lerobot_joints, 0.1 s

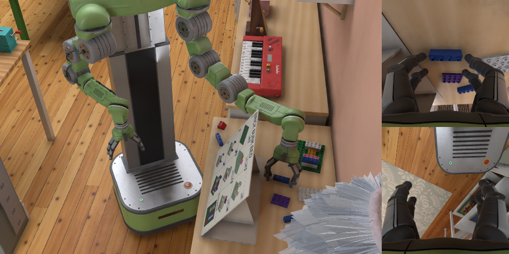R joints -22 -61 23 130 36 -112 -31, 159 -166 642, 0 0 -100, 0 100 0, 126, tips 18 -74 147, 18 74 147, -18 74 147, -18 -74 147. L joints 20 23 42 37 157 115 -10, 640 335 747, 21 -20 -96, 69 73 0, 75, tips 18 45 147, 18 -45 147, -18 -45 147, -18 45 147. Torso joints 568. Base. Camera 1611 -382 2109, -69 25 -68, 36 93 -2
{"right_j1.pos": -22.3, "right_j2.pos": -61.1, "right_j3.pos": 22.7, "right_j4.pos": 130.4, "right_j5.pos": 36.5, "right_j6.pos": -112.1, "right_j7.pos": -31.0, "right_grip.pos": 100, "right_thumb_x.pos": 18.4, "right_thumb_y.pos": -73.9, "right_thumb_z.pos": 146.7, "right_index_x.pos": 18.4, "right_index_y.pos": 73.7, "right_index_z.pos": 146.7, "right_middle_x.pos": -18.4, "right_middle_y.pos": 73.7, "right_middle_z.pos": 146.7, "right_ring_x.pos": -18.4, "right_ring_y.pos": -73.7, "right_ring_z.pos": 146.7, "left_j1.pos": 20.3, "left_j2.pos": 23.1, "left_j3.pos": 41.8, "left_j4.pos": 37.1, "left_j5.pos": 156.7, "left_j6.pos": 115.4, "left_j7.pos": -9.8, "left_grip.pos": 59, "left_thumb_x.pos": 18.1, "left_thumb_y.pos": 45.2, "left_thumb_z.pos": 146.8, "left_index_x.pos": 18.4, "left_index_y.pos": -45.5, "left_index_z.pos": 146.8, "left_middle_x.pos": -18.4, "left_middle_y.pos": -45.2, "left_middle_z.pos": 146.8, "left_ring_x.pos": -18.4, "left_ring_y.pos": 45.3, "left_ring_z.pos": 146.6, "t1.pos": 568.2, "forward.pos": 0.0, "left.pos": 0.0, "turn_left.pos": 0.0}

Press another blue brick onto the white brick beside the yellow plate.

{"right_j1.pos": -22.3, "right_j2.pos": -61.1, "right_j3.pos": 22.8, "right_j4.pos": 130.4, "right_j5.pos": 36.5, "right_j6.pos": -112.1, "right_j7.pos": -31.0, "right_grip.pos": 100, "right_thumb_x.pos": 18.4, "right_thumb_y.pos": -73.8, "right_thumb_z.pos": 146.7, "right_index_x.pos": 18.4, "right_index_y.pos": 73.6, "right_index_z.pos": 146.7, "right_middle_x.pos": -18.4, "right_middle_y.pos": 73.6, "right_middle_z.pos": 146.7, "right_ring_x.pos": -18.4, "right_ring_y.pos": -73.6, "right_ring_z.pos": 146.7, "left_j1.pos": 20.2, "left_j2.pos": 23.1, "left_j3.pos": 41.0, "left_j4.pos": 37.2, "left_j5.pos": 157.3, "left_j6.pos": 114.3, "left_j7.pos": -9.3, "left_grip.pos": 51, "left_thumb_x.pos": 18.1, "left_thumb_y.pos": 38.2, "left_thumb_z.pos": 138.8, "left_index_x.pos": 18.4, "left_index_y.pos": -37.5, "left_index_z.pos": 137.8, "left_middle_x.pos": -18.4, "left_middle_y.pos": -37.2, "left_middle_z.pos": 137.7, "left_ring_x.pos": -18.4, "left_ring_y.pos": 37.3, "left_ring_z.pos": 137.6, "t1.pos": 568.2, "forward.pos": 0.0, "left.pos": 0.0, "turn_left.pos": 0.0}
